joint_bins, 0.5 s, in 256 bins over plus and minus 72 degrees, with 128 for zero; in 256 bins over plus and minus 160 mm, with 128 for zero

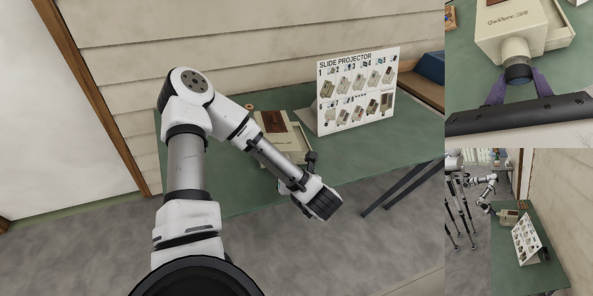R joints 5 106 117 134 -42 -92 47, 551 -340 65, 74 -20 -64, -25 -97 1, 46. Torso joints 630. Base. Camera 245 -24 620, 64 -20 -74, -30 -95 0

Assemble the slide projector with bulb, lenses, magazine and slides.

127 128 128 126 129 131 130 84 128 128 128 128
